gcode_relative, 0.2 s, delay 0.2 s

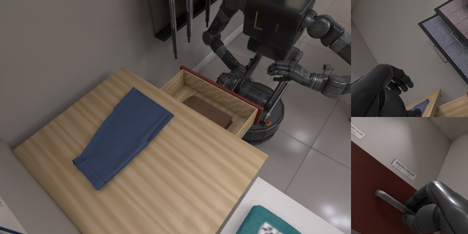R 362 -70 58, 94 0 -34, 34 1 94, 0, tips 16 41 124, 22 54 125, 5 51 125, -12 57 121, -27 57 109. L 416 185 377, 20 -80 -57, -14 56 -82, 43, tips 15 -18 124, 21 -76 126, 4 -76 125, -13 -76 122, -28 -79 110. Base. Camera 1212 370 1110, -41 -41 -81, -64 77 -6

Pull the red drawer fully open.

T1 G91 G1 X-26.2 Y0.1 Z0.0
T2 G91 G1 X0.0 Y0.0 Z0.0 A0.0 B0.0 C0.0 S43.5
